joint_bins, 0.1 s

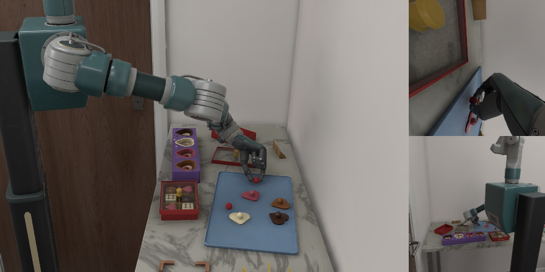R joints 74 9 -115 72 -143 97 -108, 586 -105 24, -13 -73 -67, 98 -17 -1, 6, tips 15 31 124, 16 60 126, 6 44 64, -10 41 58, -22 41 52. Torso joints 811. Base. Camera 97 -1210 716, 25 87 -42, 96 -27 1

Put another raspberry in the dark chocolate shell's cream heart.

128 128 128 127 127 128 128 0 128 128 128 128 128 128 128 128 128 128 128 128 128 128 128 128 128 128 128
